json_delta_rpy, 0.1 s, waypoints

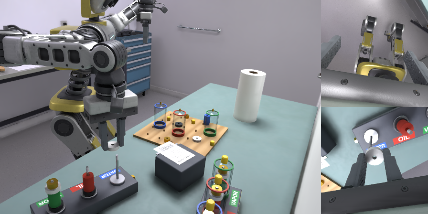R 213 -609 148, 1 1 -100, -86 -52 -1, 29. L 254 115 287, 0 0 -100, 0 -100 0, 110. Base. Camera 311 -1145 476, 2 92 -39, 100 0 5

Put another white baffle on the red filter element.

{"right": {"position": {"x": -19.4, "y": -20.4, "z": -2.1}, "rotation": {"roll": 0.0, "pitch": 0.5, "yaw": -2.5}, "grip": 0.19}, "left": {"position": {"x": 0.2, "y": -0.1, "z": 0.0}}}
